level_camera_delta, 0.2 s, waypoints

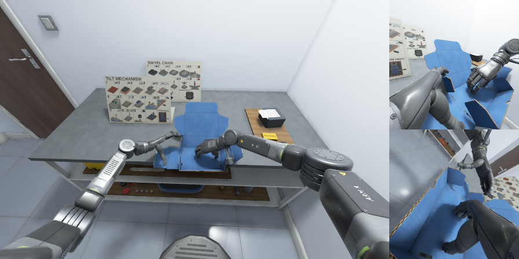R 67 663 446, 0 98 17, -99 -2 12, 76, tips 14 0 124, 21 92 125, 4 92 125, -12 93 122, -28 94 108. L -105 606 446, 76 63 -14, -37 24 -90, 96, tips 15 36 106, 21 -130 107, 4 -131 108, -13 -131 105, -30 -123 86. Base. Head 4 45. Camera 1440, 0 71 70, 100 0 0

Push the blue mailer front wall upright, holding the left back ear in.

R504515498500500498497t501502500i500499500m500500500r500500500l500500500 L518496504502502472500t499500500i500500500m500500500r500500500l499498497 B500500500
